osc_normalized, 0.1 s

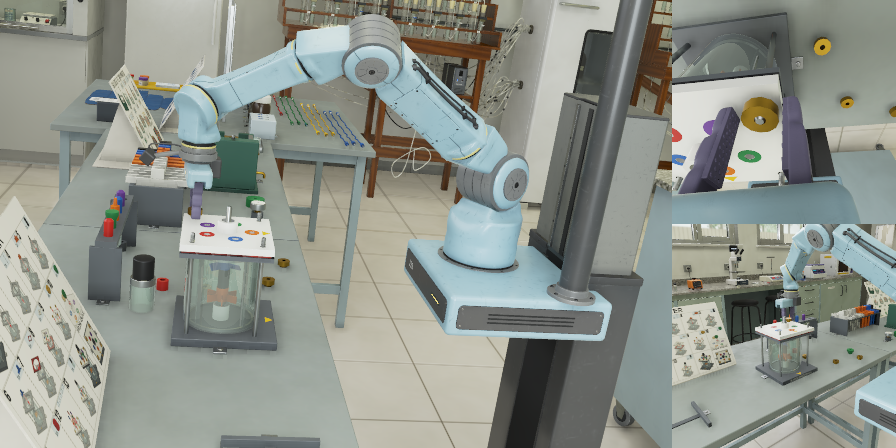R 643 17 981, 0 1 -100, 8 -100 -1, 38. Base. Camera 664 1474 1421, -19 -94 -29, -98 16 12

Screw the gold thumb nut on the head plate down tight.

[0.009, 0.003, -0.001, -0.001, 0.000, 0.139, -0.06, 0.000, 0.000, 0.000]
